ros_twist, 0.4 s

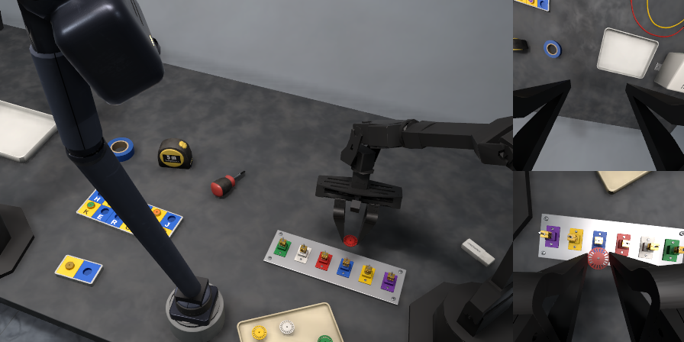R 186 -248 869, -38 0 -92, 0 100 0, 25. L 397 470 1094, -3 0 -100, 0 100 0, 66. Camera -452 -210 1686, 68 15 -72, 21 -98 0

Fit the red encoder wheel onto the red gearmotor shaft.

right_twist: {linear: {x: -0.016, y: 0.030, z: 0.003}, angular: {x: 0.00, y: -0.09, z: -1.49}}
right_gripper: {position: 0.020}
left_twist: {linear: {x: 0.000, y: -0.001, z: 0.000}, angular: {x: 0.00, y: 0.00, z: 0.00}}
left_gripper: {position: 0.066}
